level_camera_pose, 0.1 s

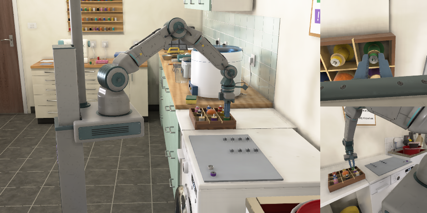R 344 556 1863, 0 100 0, 5 0 -100, 19. Base. Camera 624, 0 27 96, 100 0 0
R586639716500600500505500400019 B500500500

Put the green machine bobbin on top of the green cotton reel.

R586640716500600500505500400000
